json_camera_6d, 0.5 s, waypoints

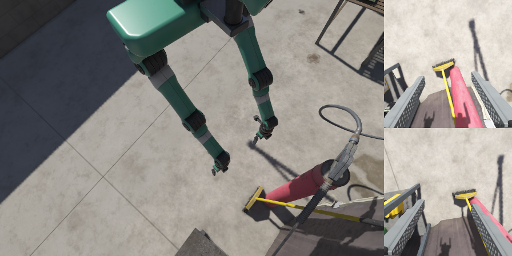R 163 236 1256, 9 39 92, 81 -56 16, 80. L 404 66 1305, 9 39 92, 81 -56 16, 80. Base. Camera 2241, -9 -39 -92
{"right": {"position": [0.163, 0.236, 1.256], "rotation": [-0.576, -0.731, 0.365, 0.812, -0.562, 0.158], "gripper": 0.080}, "left": {"position": [0.404, 0.066, 1.305], "rotation": [-0.576, -0.732, 0.364, 0.812, -0.562, 0.157], "gripper": 0.080}, "base": [0.000, 0.000, 0.000]}

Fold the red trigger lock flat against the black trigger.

{"right": {"position": [0.163, 0.236, 1.257], "rotation": [-0.577, -0.731, 0.365, 0.812, -0.562, 0.158], "gripper": 0.080}, "left": {"position": [0.404, 0.066, 1.305], "rotation": [-0.576, -0.732, 0.363, 0.812, -0.562, 0.157], "gripper": 0.080}, "base": [0.119, 0.017, -0.032]}
